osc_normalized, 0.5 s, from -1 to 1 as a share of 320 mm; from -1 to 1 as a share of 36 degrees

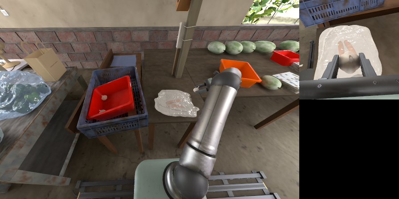R 565 -233 141, 14 84 -53, 99 -17 0, 42. Base. Camera 11 147 652, 67 -3 -74, -4 -100 0

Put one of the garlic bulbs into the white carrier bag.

[0.001, -0.201, -0.261, 0.256, -0.047, -0.033, 0.41, 0.000, 0.000, 0.000]
